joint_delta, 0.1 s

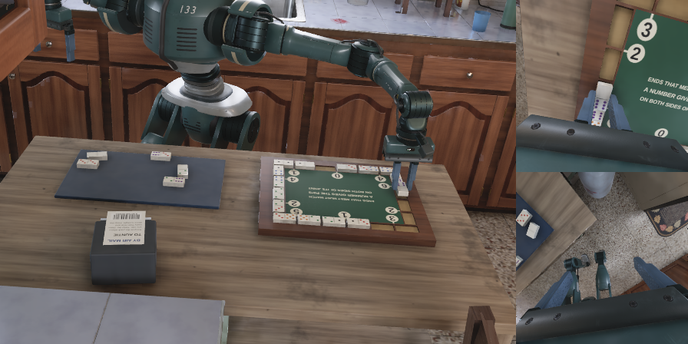R joints 120 53 -97 119 -66 97 -114, 364 -203 1063, 0 0 -100, 0 -100 0, 110. L joints 105 110 -102 71 -97 89 -11, 192 738 892, 1 4 -100, 46 -89 -3, 24. Torso joints 352. Base. Camera 1523 1001 1647, -78 -38 -50, -48 88 7

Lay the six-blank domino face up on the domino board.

L498500490502505488502491
